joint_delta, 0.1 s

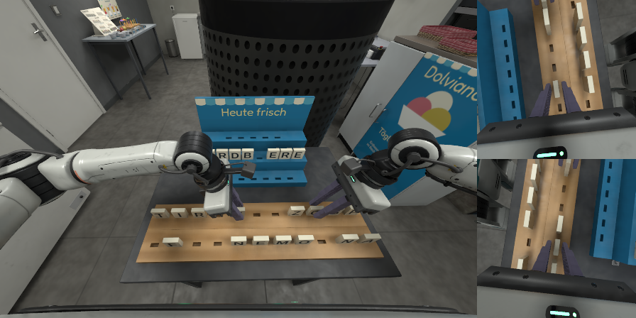R joints 60 73 -68 125 -89 75 -42, 354 -231 907, 0 31 -95, 100 2 0, 28. L joints 69 29 -81 119 -106 80 -2, 351 0 901, 1 -31 -95, -100 -2 0, 28. Torso joints 385. Base. Head 0 48. Camera 149 0 1352, 67 0 -74, 0 -100 0

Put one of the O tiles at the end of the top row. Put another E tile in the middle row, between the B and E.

R497498498499495497500500 L497501498498496496497500 B500500500 E500500
